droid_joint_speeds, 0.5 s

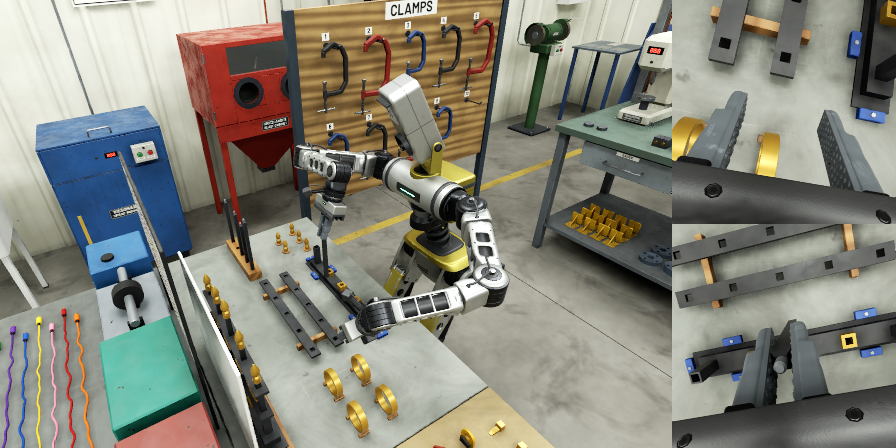R joints 104 21 -80 106 -93 99 85, 429 -32 278, 34 -1 -94, -2 -100 0, 12. L joints 81 55 -82 74 -59 79 -77, 513 255 145, -1 -62 -79, -100 2 0, 55. Torso joints 389. Base. Camera 955 956 1019, -43 -73 -53, -85 53 -4

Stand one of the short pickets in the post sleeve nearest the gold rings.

[0.11, -0.77, -0.02, -0.48, 0.04, 0.01, 0.30, 1.00, 0.00, 0.00, 0.00, 0.00, 0.00, 0.00, 0.00, 0.50, -0.002, 0.000, 0.000, 0.000]
